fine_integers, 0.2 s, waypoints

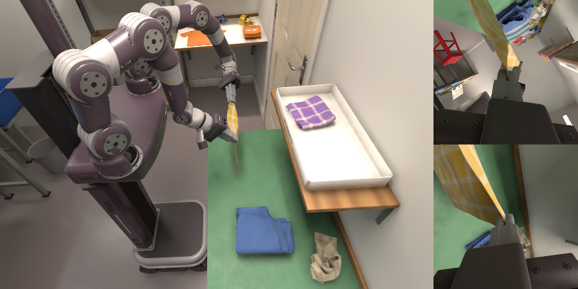R 401 -10 1013, 74 5 -67, 67 -4 74, 2. L 406 225 1014, 0 -93 -38, 70 -27 66, 2. Base. Camera 371 -630 1653, -4 68 -73, 100 -2 -7
40056,-984,101318,17602,17290,8286,186,40563,22474,101372,18418,7615,-5055,190,0,0,0

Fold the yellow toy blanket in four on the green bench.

40038,-990,101295,17592,17286,8297,295,40531,22458,101362,18433,7607,-5051,0,0,9,1
